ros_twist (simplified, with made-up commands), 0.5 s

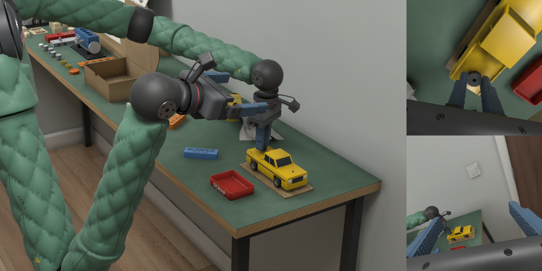R 536 -465 442, 92 33 -20, 29 -93 -21, 110. L 791 -10 78, -2 1 -100, -81 -58 1, 22. Base. Camera 71 -1605 935, 29 85 -43, 95 -32 0

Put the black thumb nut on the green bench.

right_twist: {linear: {x: 0.000, y: 0.000, z: 0.000}, angular: {x: 0.00, y: 0.00, z: 0.00}}
right_gripper: {position: 0.110}
left_twist: {linear: {x: 0.000, y: 0.000, z: 0.000}, angular: {x: 0.01, y: -0.01, z: 0.93}}
left_gripper: {position: 0.012}
cmd_vel: {linear: {x: 0.000, y: 0.000}, angular: {z: 0.000}}
